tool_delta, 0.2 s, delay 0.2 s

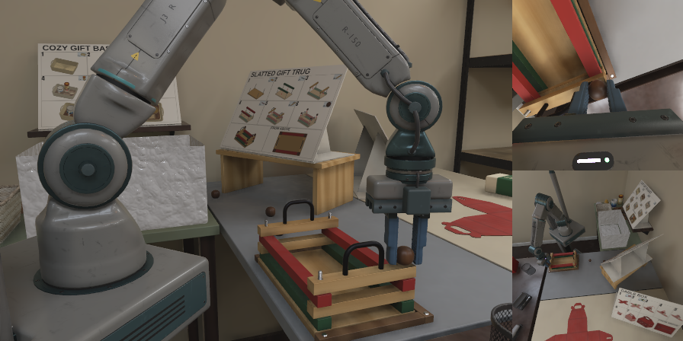R 220 251 569, 0 100 -1, 100 0 -1, 27. Base. Camera 350, 0 20 98, 100 2 0

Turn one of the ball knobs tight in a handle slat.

R500500498500500597473 B500500500
